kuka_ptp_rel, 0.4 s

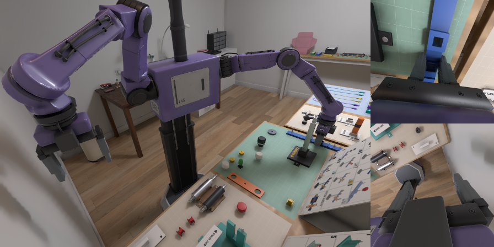R joints 159 -10 -49 102 48 -85 -28, 399 -471 397, 0 0 -100, 0 -100 0, 94. L joints 107 40 -8 63 7 -47 -11, 475 580 14, 0 0 -100, -24 97 0, 29. Torso joints 788. Base. Camera 798 -388 682, -76 38 -53, 50 86 -10

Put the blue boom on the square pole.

R: PTP_REL {A1 0.07, A2 0.12, A3 -0.12, A4 0.07, A5 -0.06, A6 0.06, A7 -0.19}
L: PTP_REL {A1 9.54, A2 -1.00, A3 -4.98, A4 6.01, A5 -1.13, A6 -1.68, A7 1.57}
L: GRIP(0.3)
